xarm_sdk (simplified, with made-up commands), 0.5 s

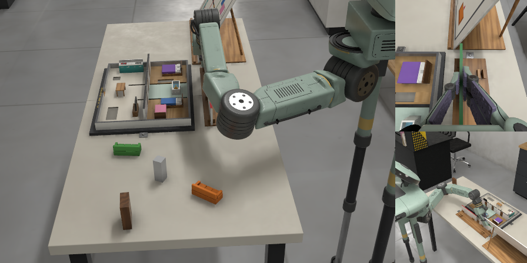R 599 -315 60, 0 -58 -82, -100 0 0, 5. Camera 661 1231 838, -1 -83 -56, -100 4 -3
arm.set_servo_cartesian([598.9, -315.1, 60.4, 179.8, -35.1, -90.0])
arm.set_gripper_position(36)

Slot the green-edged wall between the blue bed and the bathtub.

arm.set_servo_cartesian([605.8, -307.9, 95.4, 179.8, -35.2, -85.5])
arm.set_gripper_position(0)
